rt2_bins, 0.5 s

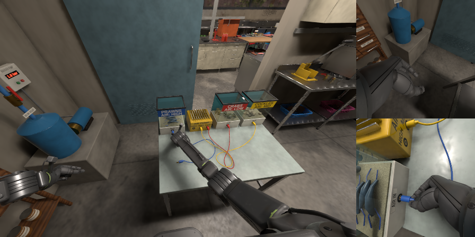R 658 -46 38, 76 49 -41, 0 -64 -76, 0, tips 12 30 104, 14 46 106, 5 36 60, -8 34 53, -18 33 48. L 426 404 143, 31 -56 -77, -54 -77 34, 15, tips 13 -20 104, 13 -59 105, 5 -36 62, -8 -34 56, -18 -33 50. Base. Camera 135 -8 683, 72 -10 -68, -13 -99 0

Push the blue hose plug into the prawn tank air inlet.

0 135 129 131 128 128 128 255 128 131 127 128 125 127 128 128 124 128 128 126 128 129 126 127 128 128 128 128 128 207 128 128 128 128 128 128 128 128 128 128 128 128 128 128 128 128 128 128
